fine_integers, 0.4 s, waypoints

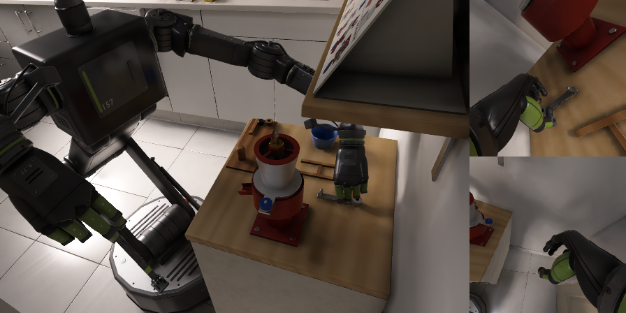R 465 -285 324, -1 18 -98, 100 1 0, 36, tips 15 21 124, 24 72 125, 6 72 125, -10 40 66, -22 39 60. L 658 193 24, 17 2 -98, -31 95 -3, 15, tips 17 -26 107, 17 -68 108, 6 -44 74, -10 -40 66, -22 -39 60. Base. Camera 817 -362 686, -51 53 -68, 78 61 -10
46511,-28453,32378,-21158,-21311,-1883,3586,1495,2130,12402,2351,7216,12483,614,7217,12522,-981,4024,6577,-2154,3882,5962,65762,19252,2397,-4716,29268,-78,1473,1699,-2611,10656,1745,-6800,10797,610,-4367,7421,-977,-4016,6605,-2160,-3905,5981,0,0,0

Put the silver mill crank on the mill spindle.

46517,-28466,32374,-21160,-21313,-1886,3589,1481,2062,12409,2354,7267,12484,631,7252,12538,-985,4039,6581,-2134,3880,5966,65850,18889,-240,-4717,29268,-77,1532,1703,-2602,10657,1658,-6840,10727,582,-4378,7347,-965,-4083,6532,-2129,-3909,6023,-1,1,-6
